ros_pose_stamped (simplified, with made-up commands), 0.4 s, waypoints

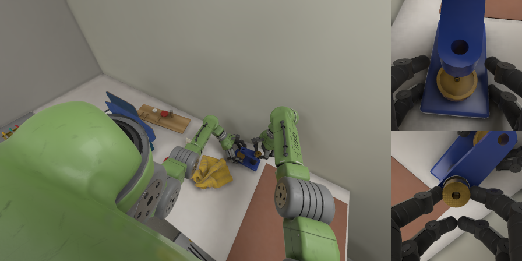R 608 43 974, 0 -1 -100, 62 79 -1, 25, tips 19 -21 146, 18 20 147, -18 8 142, -18 -8 142. L 585 128 888, 15 -77 -62, -98 -19 0, 59, tips 18 38 147, 18 -37 146, -18 -44 147, -18 43 147. Base. Head 39 51. Camera 94 49 1651, 48 39 -78, 63 -78 0
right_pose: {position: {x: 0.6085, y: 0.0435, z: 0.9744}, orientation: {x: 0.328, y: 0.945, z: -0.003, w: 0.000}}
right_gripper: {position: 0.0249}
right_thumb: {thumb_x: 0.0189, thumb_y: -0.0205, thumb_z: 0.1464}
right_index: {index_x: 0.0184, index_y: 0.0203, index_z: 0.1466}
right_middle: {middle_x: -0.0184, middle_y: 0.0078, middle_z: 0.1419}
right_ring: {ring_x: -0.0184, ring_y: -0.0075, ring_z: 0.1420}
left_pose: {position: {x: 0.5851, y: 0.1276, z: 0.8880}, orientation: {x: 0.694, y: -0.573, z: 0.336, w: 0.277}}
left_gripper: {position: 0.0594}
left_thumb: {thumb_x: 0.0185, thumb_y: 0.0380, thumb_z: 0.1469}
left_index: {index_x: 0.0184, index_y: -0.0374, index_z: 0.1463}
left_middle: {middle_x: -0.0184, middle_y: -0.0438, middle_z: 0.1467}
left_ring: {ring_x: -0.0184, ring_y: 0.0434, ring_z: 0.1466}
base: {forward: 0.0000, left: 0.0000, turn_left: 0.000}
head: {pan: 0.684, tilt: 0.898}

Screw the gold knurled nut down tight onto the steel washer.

right_pose: {position: {x: 0.5951, y: 0.0375, z: 0.9746}, orientation: {x: 0.703, y: 0.712, z: -0.001, w: -0.001}}
right_gripper: {position: 0.0104}
right_thumb: {thumb_x: 0.0187, thumb_y: -0.0099, thumb_z: 0.1427}
right_index: {index_x: 0.0184, index_y: 0.0049, index_z: 0.1411}
right_middle: {middle_x: -0.0184, middle_y: 0.0075, middle_z: 0.1419}
right_ring: {ring_x: -0.0184, ring_y: -0.0074, ring_z: 0.1420}
left_pose: {position: {x: 0.5849, y: 0.1285, z: 0.8878}, orientation: {x: 0.695, y: -0.573, z: 0.335, w: 0.276}}
left_gripper: {position: 0.0595}
left_thumb: {thumb_x: 0.0184, thumb_y: 0.0382, thumb_z: 0.1469}
left_index: {index_x: 0.0184, index_y: -0.0377, index_z: 0.1464}
left_middle: {middle_x: -0.0184, middle_y: -0.0003, middle_z: 0.1346}
left_ring: {ring_x: -0.0184, ring_y: 0.0010, ring_z: 0.1351}
base: {forward: 0.0000, left: -0.0001, turn_left: 0.000}
